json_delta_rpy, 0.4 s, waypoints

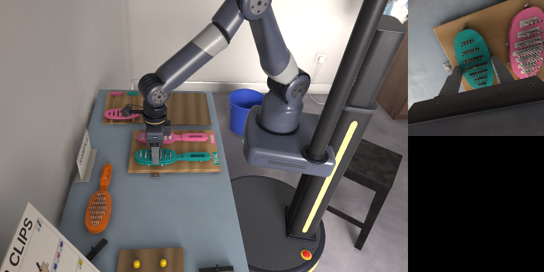R 445 288 38, 0 0 -100, 24 -97 0, 58. Base. Camera 237 1003 717, 7 -77 -63, -99 -15 8

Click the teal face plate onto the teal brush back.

{"arm": {"position": {"x": -1.2, "y": -1.2, "z": -8.9}, "grip": 0.44}}
